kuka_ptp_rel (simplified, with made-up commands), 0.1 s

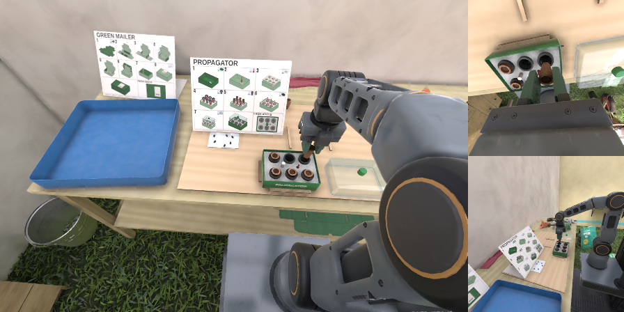R joints 5 -7 122 0 65 -4, 378 -28 115, 0 0 -100, -1 -100 0, 24. Torso joints 218. Base. Camera 13 171 553, 59 3 -81, 6 -100 0

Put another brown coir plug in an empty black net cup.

PTP_REL {A1 -0.05, A2 0.91, A3 0.92, A4 0.00, A5 -1.81, A6 0.05}
GRIP(23.1)
